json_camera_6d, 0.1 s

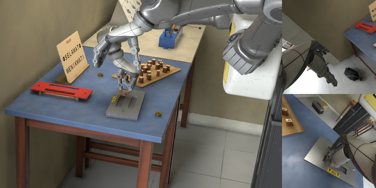R -67 -18 1965, -22 89 40, 97 26 -4, 3, tips 16 36 134, 17 64 135, 7 48 68, -11 46 60. L -65 -86 1397, -8 91 40, 98 16 -16, 104, tips 9 10 133, 25 -112 135, 6 -113 135, -11 -113 131. Base. Camera 815, 9 -91 -40
{"right": {"position": [-0.067, -0.018, 1.965], "rotation": [0.141, -0.381, 0.914, 0.966, 0.255, -0.043], "gripper": 0.003, "thumb": [0.016, 0.036, 0.134], "index": [0.017, 0.064, 0.135], "middle": [0.007, 0.048, 0.068], "ring": [-0.011, 0.046, 0.060]}, "left": {"position": [-0.065, -0.086, 1.397], "rotation": [0.205, -0.374, 0.904, 0.975, 0.158, -0.155], "gripper": 0.104, "thumb": [0.009, 0.010, 0.133], "index": [0.025, -0.112, 0.135], "middle": [0.006, -0.113, 0.135], "ring": [-0.011, -0.113, 0.131]}, "base": [0.000, 0.000, 0.000]}

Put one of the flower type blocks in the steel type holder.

{"right": {"position": [-0.069, -0.016, 1.967], "rotation": [0.141, -0.381, 0.914, 0.978, 0.198, -0.068], "gripper": 0.000, "thumb": [0.017, 0.054, 0.128], "index": [0.021, 0.046, 0.129], "middle": [0.007, 0.047, 0.068], "ring": [-0.011, 0.046, 0.060]}, "left": {"position": [-0.065, -0.085, 1.397], "rotation": [0.205, -0.375, 0.904, 0.975, 0.158, -0.155], "gripper": 0.104, "thumb": [0.009, 0.010, 0.133], "index": [0.025, -0.112, 0.135], "middle": [0.006, -0.113, 0.135], "ring": [-0.011, -0.113, 0.131]}, "base": [0.000, 0.000, 0.000]}
